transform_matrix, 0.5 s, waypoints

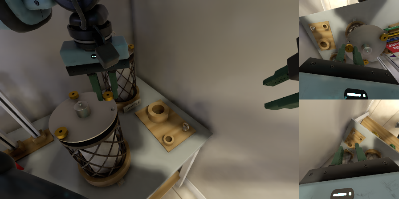R 433 -127 1177, 47 15 -87, -86 -12 -49, 36. L 387 198 1124, -1 0 -100, -56 83 1, 24. Base. Head 18 44. Camera 175 26 1352, 68 22 -70, 31 -95 0
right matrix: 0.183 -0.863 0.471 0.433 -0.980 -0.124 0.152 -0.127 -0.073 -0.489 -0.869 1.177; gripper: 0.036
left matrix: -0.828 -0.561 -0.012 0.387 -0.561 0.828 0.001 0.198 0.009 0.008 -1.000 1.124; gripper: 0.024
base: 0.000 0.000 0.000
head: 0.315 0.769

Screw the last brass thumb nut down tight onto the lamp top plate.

right matrix: 0.183 -0.863 0.471 0.433 -0.980 -0.124 0.153 -0.127 -0.073 -0.489 -0.869 1.177
left matrix: -0.304 -0.953 -0.003 0.388 -0.953 0.304 0.001 0.199 0.000 0.003 -1.000 1.125; gripper: 0.014
head: 0.313 0.769
